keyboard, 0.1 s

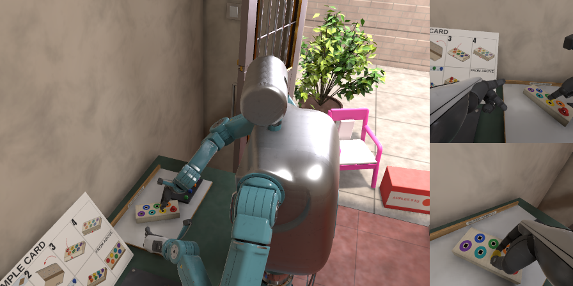R -191 1048 1060, -41 88 -26, -14 22 96, 3, tips 16 32 124, 16 57 125, 6 44 66. L -175 1013 855, 3 71 70, 100 0 -4, 0, tips 52 -87 90, 16 -57 127, 6 -44 74. Base. Camera 1117, 1 58 82, 100 -1 0

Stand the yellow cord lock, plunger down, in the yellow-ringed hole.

R> f4 w1 x3 L> thumb -1 2 -1
